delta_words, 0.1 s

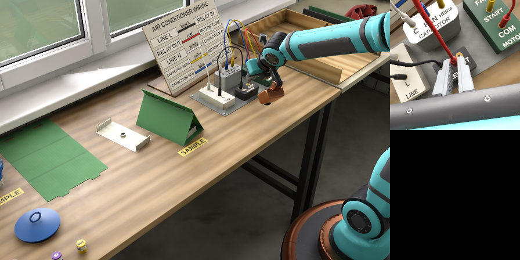R 200 801 1382, -26 77 58, 91 0 41, 10. Base. Camera 885, 0 60 80, 100 0 0

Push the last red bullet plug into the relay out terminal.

R left 1 down 8 away 20 tipaway 0 close 10 B500500500
